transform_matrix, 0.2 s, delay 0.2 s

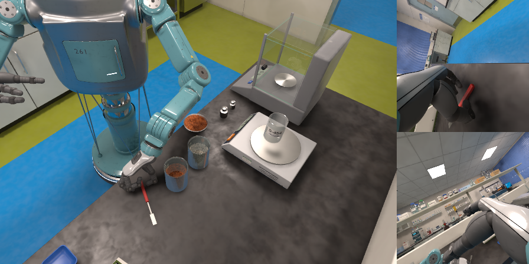R 495 -78 306, 9 99 -10, 93 -5 37, 96, tips 15 -12 123, 21 106 124, 4 106 125. L 647 173 4, 40 13 -91, -29 96 1, 21, tips 16 -22 106, 17 -72 108, 6 -44 74. Camera 1074 281 780, -64 10 -76, 11 99 4
right matrix: -0.366 0.926 0.094 0.495 0.130 -0.049 0.990 -0.078 0.922 0.374 -0.103 0.306; gripper: 0.096; thumb: 0.015 -0.012 0.123; index: 0.021 0.106 0.124; middle: 0.004 0.106 0.125
left matrix: -0.867 -0.295 0.401 0.647 -0.265 0.956 0.130 0.173 -0.422 0.006 -0.907 0.004; gripper: 0.021; thumb: 0.016 -0.022 0.106; index: 0.017 -0.072 0.108; middle: 0.006 -0.044 0.074

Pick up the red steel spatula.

right matrix: -0.366 0.926 0.094 0.495 0.130 -0.049 0.990 -0.078 0.921 0.375 -0.103 0.306
left matrix: -0.867 -0.295 0.402 0.650 -0.265 0.956 0.130 0.171 -0.422 0.006 -0.906 -0.005; thumb: 0.016 -0.021 0.106; index: 0.016 -0.072 0.108; middle: 0.006 -0.044 0.075
